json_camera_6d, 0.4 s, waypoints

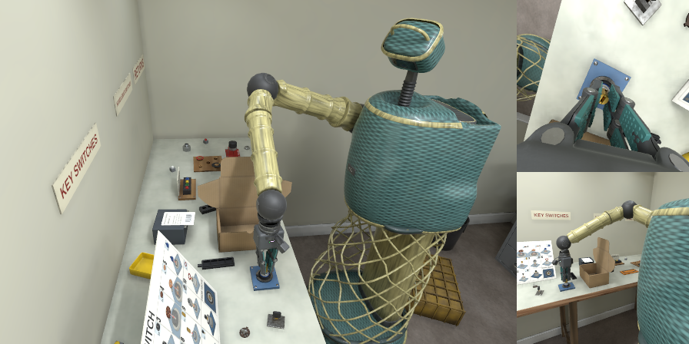R 24 293 1056, -6 86 50, -95 11 -31, 14. Base. Camera 850, 5 -86 -50
{"arm": {"position": [0.024, 0.293, 1.056], "rotation": [0.321, 0.490, -0.811, -0.945, 0.113, -0.306], "gripper": 0.014}, "base": [0.000, 0.000, 0.000]}

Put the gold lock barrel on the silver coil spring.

{"arm": {"position": [0.021, 0.295, 1.056], "rotation": [0.321, 0.492, -0.809, -0.945, 0.115, -0.305], "gripper": 0.008}, "base": [0.000, 0.000, 0.000]}
